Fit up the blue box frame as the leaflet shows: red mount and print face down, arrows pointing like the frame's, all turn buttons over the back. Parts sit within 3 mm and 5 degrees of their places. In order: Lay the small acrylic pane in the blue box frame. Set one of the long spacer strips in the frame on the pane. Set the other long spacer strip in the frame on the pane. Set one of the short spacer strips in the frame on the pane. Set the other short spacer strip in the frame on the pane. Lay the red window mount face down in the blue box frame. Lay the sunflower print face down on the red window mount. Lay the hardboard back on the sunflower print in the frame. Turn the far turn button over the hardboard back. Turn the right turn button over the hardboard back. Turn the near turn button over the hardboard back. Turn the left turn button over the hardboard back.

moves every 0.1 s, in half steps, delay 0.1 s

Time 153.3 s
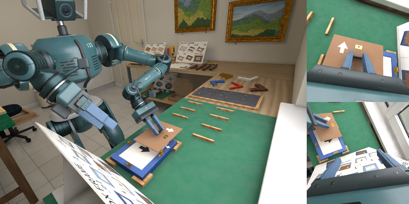C525 R466557339563578502554457428110e357523328 L496604394554571456438499422027e509550481

L419516479504500500500
L441516484504500500500
L463514489504500500500
L484510496
hold
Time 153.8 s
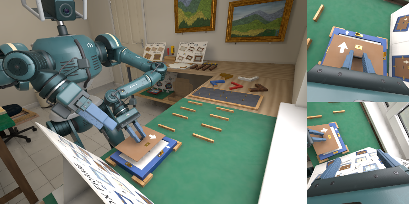C525 R466557339563578502554457428110e357523328 L479608389555573459438502422027e501556465

hold
hold
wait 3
L513498487501500497500
L523502477
L520512479
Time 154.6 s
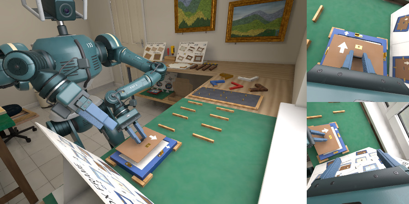C525 R466557339563578502554457428110e357523328 L481608387555573459438503422027e501556464

L512520488
L503520498
L500514500
L500508500500498500500
L500506500
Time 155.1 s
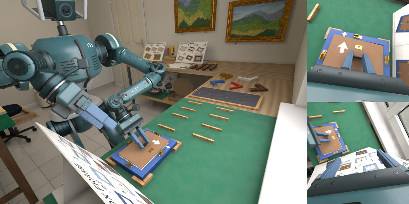C525 R466557339563578502554457428110e357523328 L483612385555573459438503422027e500557464

L501502497
L501502495
L500502496497500499500
L499504498496500498500
L500506500495500499500
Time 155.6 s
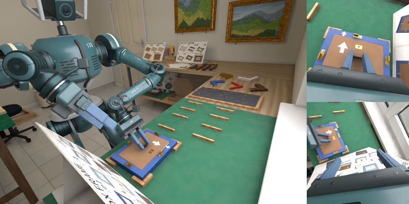C525 R466557339563578502554457428110e357523328 L483613384556572459438503421027e500558463

L498506501495500499500
L498504501
L498504501500500500511
hold
hold
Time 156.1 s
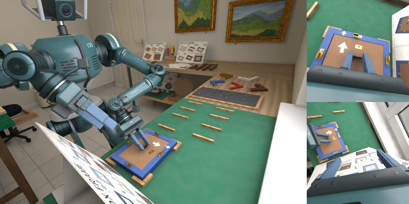C525 R466557339563578502554457428110e357523328 L483614385556570456438500421033e500559464

hold
hold
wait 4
L500486500
L503472501500504500491
L507472500500516500500
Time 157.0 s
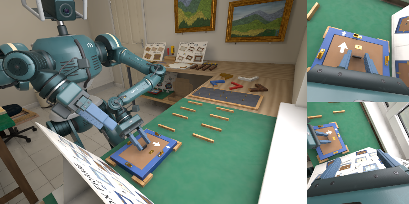C525 R466557339563578502554457428110e357523328 L483612385556570456438501421038e500559464

L510478501500530500480
L512486500501538502500
L512490500501542502492
L510494501500534500500
L507494503500524500500
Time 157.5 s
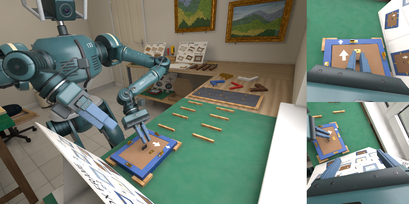C525 R466557339563578502554457428110e357523328 L486608385540571442417501444012e507551474

L503498501501512502500
hold
L502500499500500500500
hold
hold
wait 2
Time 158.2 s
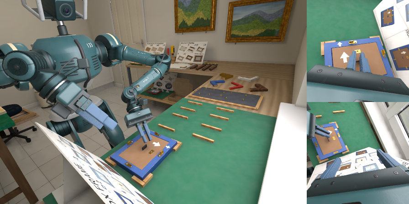C525 R466557339563578502554457428110e357523328 L487607385535571439413501451012e509548478

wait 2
L512502493500500500503
L527504483500500500495
L546506475
L558508468499500503487
L563510465
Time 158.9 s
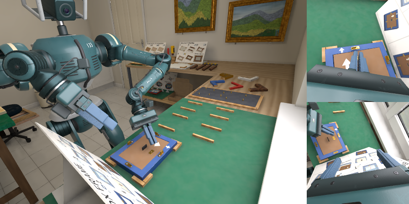C525 R466557339563578502554457428110e357523328 L494608381535571439413501451000e509547477

L558512468
L539516479500502500500
L518522491
L502520503
L491514512
